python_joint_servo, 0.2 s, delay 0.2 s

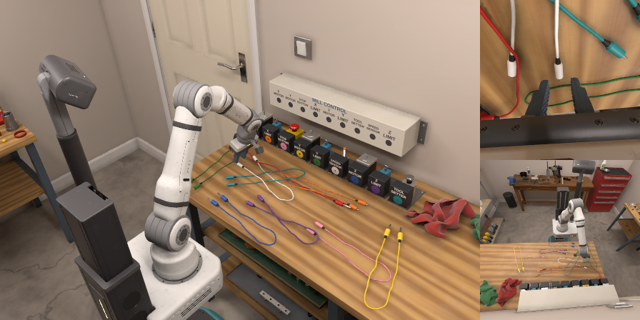R joints -12 27 108 32 43 -97, 556 190 47, 2 37 -93, -100 7 0, 30. Torso joints 382. Base. Camera -434 -910 1110, 54 60 -59, 69 -71 -9
arm.servo_j([-0.214, 0.473, 1.890, 0.558, 0.750, -1.697])
arm.gripper.move(0.030)
torso.move(0.382)
base.move(0.000, 0.000, 0.000)

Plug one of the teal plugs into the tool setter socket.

arm.servo_j([-0.212, 0.518, 1.912, 0.600, 0.690, -1.743])
